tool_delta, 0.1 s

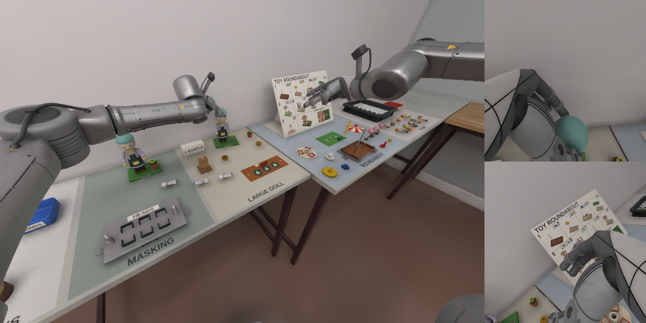R 231 192 580, -72 58 38, 47 0 88, 63, tips 12 11 133, 26 90 135, 6 91 135, -11 43 71. L -106 296 733, 60 70 38, 58 -5 -81, 34, tips 12 -12 134, 17 -76 135, 7 -48 68, -11 -47 60. Base. Camera 464, 0 62 78, 100 0 0

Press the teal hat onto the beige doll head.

R500501501500500500501t500500500i500500500m500501500r500500500 L493498507500499500485t499480498i502518496m500501500r500501500 B500500500
